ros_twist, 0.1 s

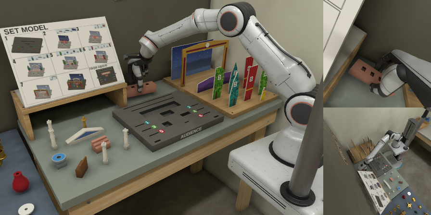R 830 221 856, 1 0 -100, 100 -6 1, 49, tips 21 31 176, 34 101 178, 9 101 178, -14 57 88, -30 57 80. Base. Camera -344 761 1436, 76 -44 -48, -50 -86 1

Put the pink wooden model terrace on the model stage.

twist: {linear: {x: -0.159, y: -0.055, z: 0.138}, angular: {x: 0.00, y: 0.00, z: 0.16}}
gripper: {position: 0.034}
thumb: {thumb_x: 0.000, thumb_y: 0.000, thumb_z: 0.000}
index: {index_x: 0.000, index_y: 0.000, index_z: 0.000}
middle: {middle_x: 0.000, middle_y: 0.000, middle_z: 0.000}
ring: {ring_x: 0.001, ring_y: 0.010, ring_z: -0.023}
little: {little_x: -0.008, little_y: 0.008, little_z: -0.014}
cmd_vel: {linear: {x: 0.000, y: 0.000}, angular: {z: 0.00}}
